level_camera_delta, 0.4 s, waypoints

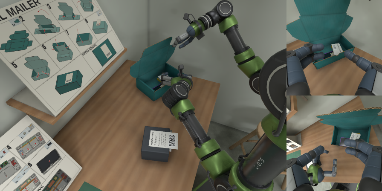R 144 453 791, -66 74 9, 53 37 77, 47, tips 0 -32 129, 12 31 131, -12 34 132. L 132 564 716, -21 31 93, 98 5 21, 45, tips 0 32 130, 12 -31 131, -12 -31 131. Camera 740, -1 70 71, 100 1 0

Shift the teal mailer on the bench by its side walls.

R579468555521493543499t500500500m500498500 L388499466482513499501t500500500i500500500m500500500
